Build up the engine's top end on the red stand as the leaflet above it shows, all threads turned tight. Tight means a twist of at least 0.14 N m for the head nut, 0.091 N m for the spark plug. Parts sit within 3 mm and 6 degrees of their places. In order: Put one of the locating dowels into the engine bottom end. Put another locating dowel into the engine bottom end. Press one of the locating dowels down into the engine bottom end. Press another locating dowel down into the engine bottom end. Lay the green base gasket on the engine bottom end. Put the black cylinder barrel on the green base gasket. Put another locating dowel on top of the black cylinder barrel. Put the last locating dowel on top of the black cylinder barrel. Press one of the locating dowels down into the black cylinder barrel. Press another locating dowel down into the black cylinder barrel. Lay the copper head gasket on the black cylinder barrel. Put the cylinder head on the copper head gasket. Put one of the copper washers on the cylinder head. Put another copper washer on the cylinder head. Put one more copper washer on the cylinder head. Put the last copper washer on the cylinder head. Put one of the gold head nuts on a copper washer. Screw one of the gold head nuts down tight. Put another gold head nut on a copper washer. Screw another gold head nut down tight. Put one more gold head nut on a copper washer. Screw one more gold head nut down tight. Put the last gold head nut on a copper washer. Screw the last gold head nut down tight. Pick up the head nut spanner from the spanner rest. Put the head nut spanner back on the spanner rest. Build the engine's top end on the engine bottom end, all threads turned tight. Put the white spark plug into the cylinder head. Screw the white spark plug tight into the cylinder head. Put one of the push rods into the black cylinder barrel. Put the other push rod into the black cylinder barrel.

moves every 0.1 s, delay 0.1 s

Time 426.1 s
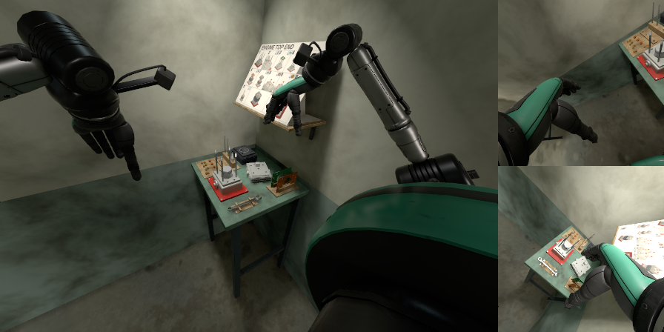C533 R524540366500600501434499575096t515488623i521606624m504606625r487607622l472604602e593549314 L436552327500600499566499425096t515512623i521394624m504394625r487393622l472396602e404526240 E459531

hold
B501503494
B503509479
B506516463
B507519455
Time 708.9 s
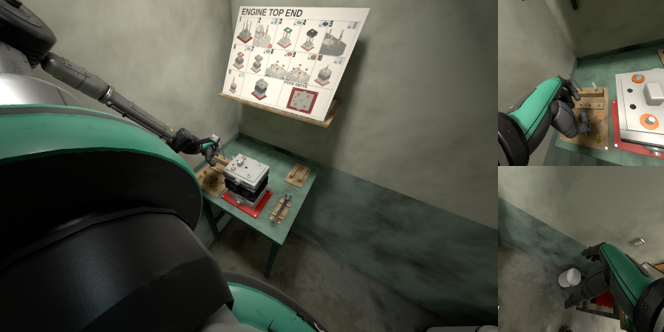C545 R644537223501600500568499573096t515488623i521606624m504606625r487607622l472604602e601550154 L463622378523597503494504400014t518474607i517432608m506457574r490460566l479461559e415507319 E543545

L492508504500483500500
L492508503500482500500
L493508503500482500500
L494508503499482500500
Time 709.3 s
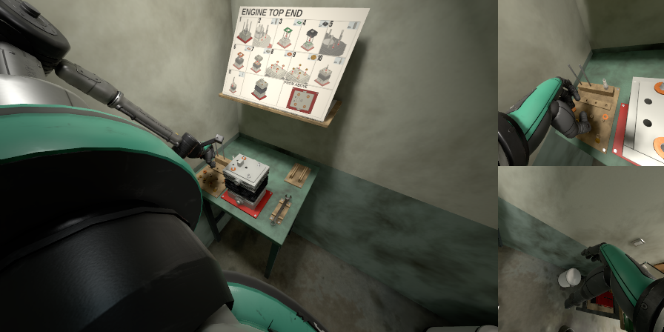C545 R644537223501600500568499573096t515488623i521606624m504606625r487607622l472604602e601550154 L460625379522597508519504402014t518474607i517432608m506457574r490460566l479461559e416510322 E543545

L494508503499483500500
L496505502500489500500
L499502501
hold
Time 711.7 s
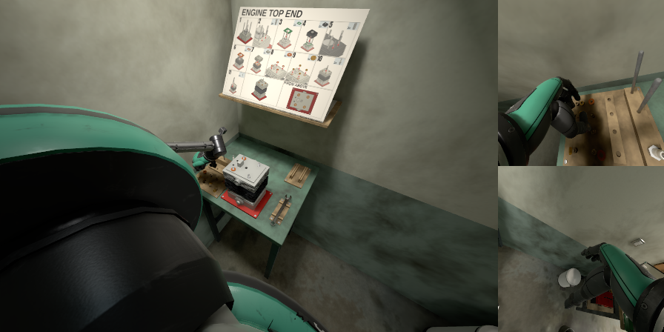C545 R644537223501600500568499573096t515488623i521606624m504606625r487607622l472604602e601550154 L447643389504598521598500481014t518474607i517432608m506457574r490460566l479461559e415562320 E543545

L490510508500482500500
L490510509500482501500
L491511508499483501500
L492515506499487500500
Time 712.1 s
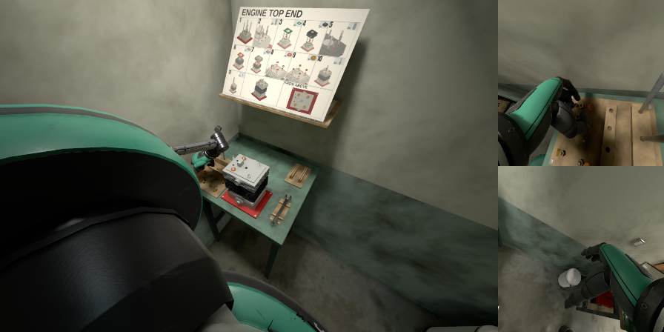C545 R644537223501600500568499573096t515488623i521606624m504606625r487607622l472604602e601550154 L443647393498598521600500506014t518474607i517432608m506457574r490460566l479461559e422570321 E543545

L494518505500491500500
L497517502
L499513501
hold
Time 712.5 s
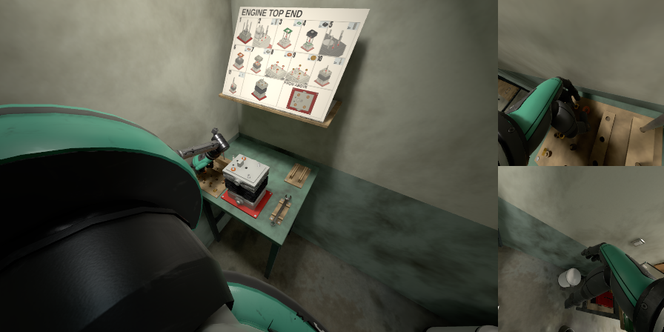C545 R644537223501600500568499573096t515488623i521606624m504606625r487607622l472604602e601550154 L440653394495598519598501520014t518474607i517432608m506457574r490460566l479461559e430575321 E543545

L500502500
hold
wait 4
L500501500
L500502500500499500500
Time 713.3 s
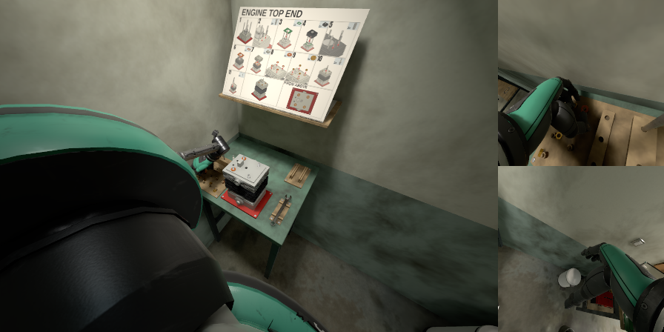C545 R644537223501600500568499573096t515488623i521606624m504606625r487607622l472604602e601550154 L440655394495598520598501519014t518474607i517432608m506457574r490460566l479461559e431576321 E543545

L500505500
L500507500
L500508500
L500508500
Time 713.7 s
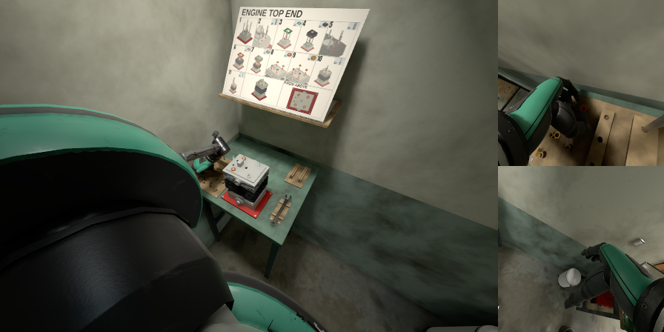C545 R644537223501600500568499573096t515488623i521606624m504606625r487607622l472604602e601550154 L440657394495598520598501520014t518474607i517432608m506457574r490460566l479461559e432577321 E543545

L500506500
L500504500
hold
L500501500
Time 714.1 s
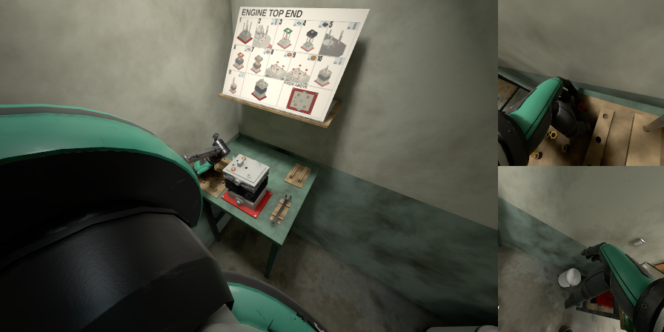C545 R644537223501600500568499573096t515488623i521606624m504606625r487607622l472604602e601550154 L440660394495598519598501520014t518474607i517432608m506457574r490460566l479461559e434578321 E543545

hold
Lt500495500i500505500
hold
Li501505500
Li501505500
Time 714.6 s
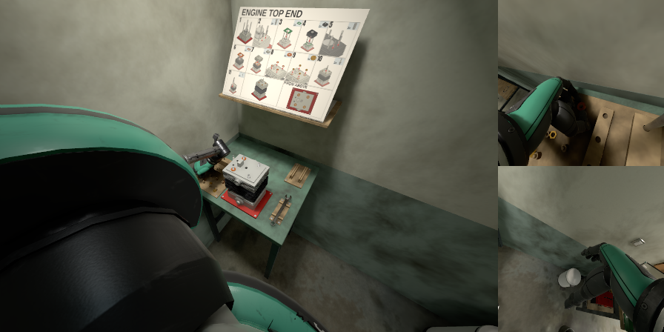C545 R644537223501600500568499573096t515488623i521606624m504606625r487607622l472604602e601550154 L441660395495598520598501520009t518470607i518436608m506457574r490460566l479461559e434579321 E543545

Lt500499500i501505500
Lt500502500i499500500
Lt500500499i500501499m500500499r500499499l500500499
Lt500497498i500502498m500500497r500500497l500500497
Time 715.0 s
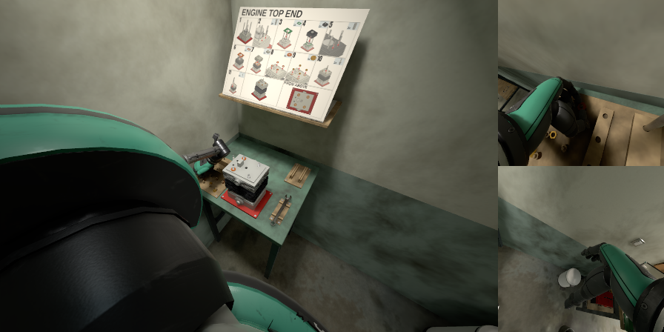C545 R644537223501600500568499573096t515488623i521606624m504606625r487607622l472604602e601550154 L440660395495598520598501520007t518470607i518439608m506457574r490460566l479461559e434578321 E543545

L500499500t500496498i501504498
L500498500m500500497r500500497l501500497
L500497500i500504499m500500497r500500497
L500495500i500504499m500500497r500500497l501499498
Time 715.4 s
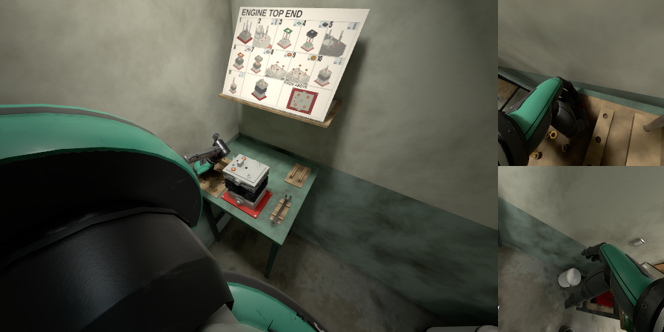C545 R644537223501600500568499573096t515488623i521606624m504606625r487607622l472604602e601550154 L440660394495598520598501520005t517468606i518440607m506457571r490460562l479461556e434578321 E543545

L500492500m500500497r500499497l500500498
L500490500
L500488500i501505498m500500497l500499498
L500486500
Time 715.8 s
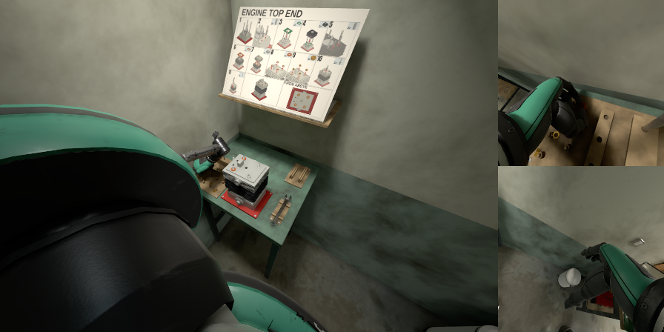C545 R644537223501600500568499573096t515488623i521606624m504606625r487607622l472604602e601550154 L440657394495598520598501520005t517468606i518440608m507457567r490460559l479460554e432577321 E543545

L499486500m500499498r500499499
L500489500
L500493500
hold
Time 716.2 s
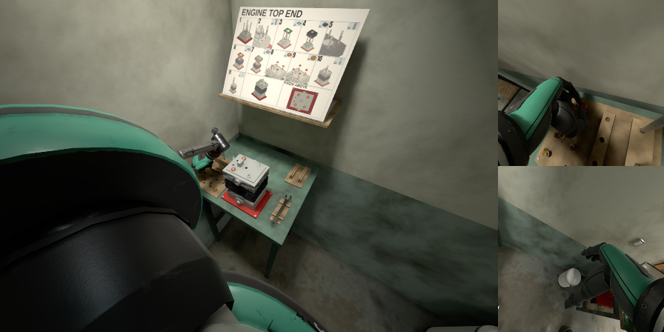C545 R644537223501600500568499573096t515488623i521606624m504606625r487607622l472604602e601550154 L440652395495598520598501520005t517468606i518440608m507456564r490459558l479459552e429575321 E543545

hold
hold
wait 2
L505492500499503498500
L510483500498506497500
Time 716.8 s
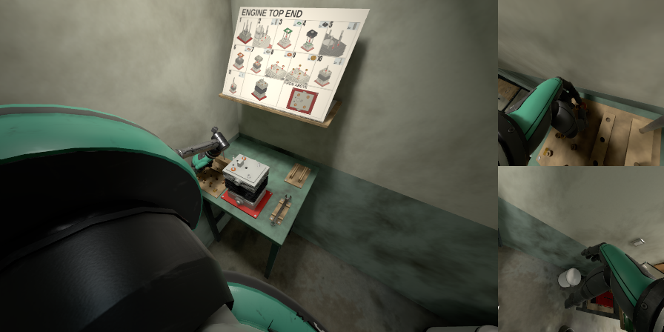C545 R644537223501600500568499573096t515488623i521606624m504606625r487607622l472604602e601550154 L440651395495598520598501520005t518468606i518440608m507456564r490459558l479459552e429575321 E543545

L517471499497510495500
L522464498496514493500e481478503
L525460498496516492500
L525462497496516492500
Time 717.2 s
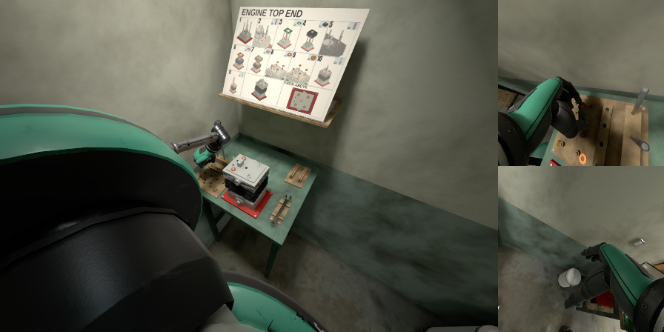C545 R644537223501600500568499573096t515488623i521606624m504606625r487607622l472604602e601550154 L447641394504599516600495507005t518468606i518440608m507456564r490459558l479459552e423569322 E543545

L525464495497516493500
L525467494497516493500
L525469493497517494500
L525470491498517494500
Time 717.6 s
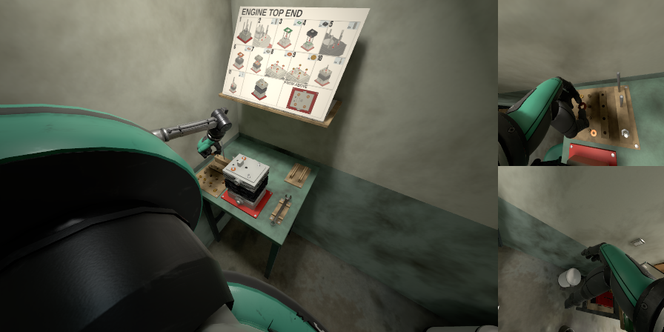C545 R644537223501600500568499573096t515488623i521606624m504606625r487607622l472604602e601550154 L458626392517598509598484485005t518468606i518440608m507456564r490459558l479459552e418560323 E543545

L525472489499517494500
L525475488499517494500
L523479486499517495500
L522482485500517496500e493473501
